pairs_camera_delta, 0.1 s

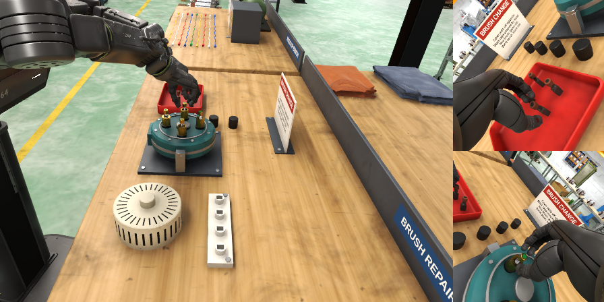R -117 -134 925, -4 77 64, 89 -26 38, 21, tips 12 22 104, 20 56 105, 6 56 105, -9 33 56, -18 32 50. L -172 -215 1185, -2 84 55, -93 -21 29, 29, tips 12 -19 104, 20 -60 106, 6 -61 106, -8 -34 55, -18 -33 50. Base. Camera 1435, 7 -82 -56

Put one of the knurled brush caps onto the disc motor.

R: position x=+0 y=-17 z=-31 rotation rx=-0.5 ry=+0.0 rz=-0.1 grip=+22 thumb thumb_x=+0 thumb_y=-12 thumb_z=+0 index index_x=+0 index_y=+12 index_z=+0 middle middle_x=+0 middle_y=+13 middle_z=+0 ring ring_x=+0 ring_y=+0 ring_z=+0 little little_x=+0 little_y=+0 little_z=+0 | L: position x=+6 y=-15 z=-16 grip=+10 thumb thumb_x=+0 thumb_y=+5 thumb_z=+0 index index_x=+0 index_y=-5 index_z=+0 middle middle_x=+0 middle_y=-5 middle_z=+0 little little_x=+1 little_y=+0 little_z=-1 | base forward=+0 left=+0 turn_left=+0.0
